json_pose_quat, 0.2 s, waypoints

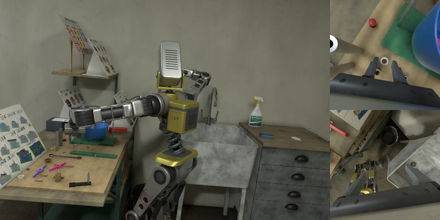R 308 -349 298, 0 0 -100, 0 -100 0, 110. L 474 312 44, 32 -23 -92, -58 -81 0, 38. Base. Camera -757 1244 580, 54 -82 -20, -82 -56 9
{"right": {"position": [0.308, -0.349, 0.298], "rotation": [0.000, 1.000, 0.000, 0.000], "gripper": 0.110}, "left": {"position": [0.474, 0.312, 0.044], "rotation": [0.060, 0.932, -0.301, 0.191], "gripper": 0.038}, "base": [0.000, 0.000, 0.000]}

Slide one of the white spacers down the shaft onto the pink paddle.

{"left": {"position": [0.475, 0.312, 0.029], "rotation": [0.059, 0.932, -0.301, 0.191]}}
